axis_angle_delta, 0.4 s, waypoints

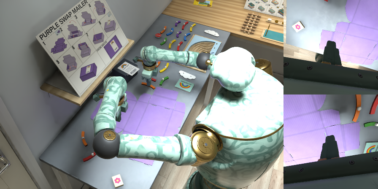R 560 -109 137, 0 0 -100, 35 -94 0, 0. L 459 235 250, 1 0 -100, 35 -94 0, 0. Base. Camera -126 763 1272, 43 -51 -74, -77 -64 -1

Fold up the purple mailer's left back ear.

right position: -0.4 5.3 -8.7; rotation: -0.95 -0.23 -0.19 0.4; gripper: 0.0
left position: -0.4 -1.4 -13.6
base: 0.0 0.0 0.0
